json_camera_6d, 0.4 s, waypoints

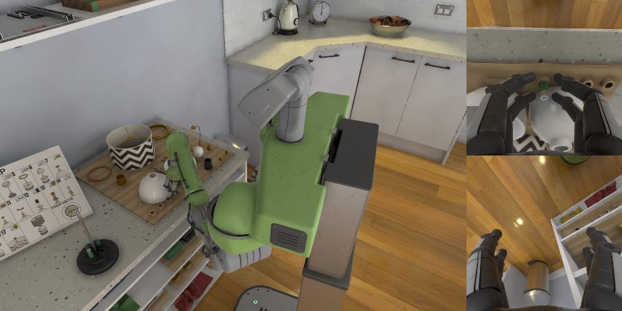R 173 109 1600, 3 80 61, -92 25 -29, 126, tips 18 -74 147, 18 74 147, -18 74 147, -18 -74 147. L -230 136 1339, -11 73 68, -58 51 -64, 26, tips 18 21 147, 18 -21 147, -18 -21 147, -18 21 147. Base. Camera 1734, -3 -79 -61
{"right": {"position": [0.173, 0.109, 1.600], "rotation": [0.380, 0.552, -0.742, -0.925, 0.250, -0.288], "gripper": 0.126, "thumb": [0.018, -0.074, 0.147], "index": [0.018, 0.074, 0.147], "middle": [-0.018, 0.074, 0.147], "ring": [-0.018, -0.074, 0.147]}, "left": {"position": [-0.230, 0.136, 1.339], "rotation": [0.807, 0.465, -0.363, -0.579, 0.505, -0.640], "gripper": 0.026, "thumb": [0.018, 0.021, 0.147], "index": [0.018, -0.021, 0.147], "middle": [-0.018, -0.021, 0.147], "ring": [-0.018, 0.021, 0.147]}, "base": [0.000, 0.000, 0.000]}

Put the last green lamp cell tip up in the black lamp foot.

{"right": {"position": [0.173, 0.109, 1.600], "rotation": [0.380, 0.552, -0.742, -0.925, 0.250, -0.288], "gripper": 0.126, "thumb": [0.018, -0.074, 0.147], "index": [0.018, 0.074, 0.147], "middle": [-0.018, 0.074, 0.147], "ring": [-0.018, -0.074, 0.147]}, "left": {"position": [-0.230, 0.150, 1.349], "rotation": [0.807, 0.466, -0.362, -0.579, 0.506, -0.639], "gripper": 0.026, "thumb": [0.018, 0.021, 0.147], "index": [0.018, -0.021, 0.147], "middle": [-0.018, -0.021, 0.147], "ring": [-0.018, 0.020, 0.147]}, "base": [0.000, 0.000, 0.000]}
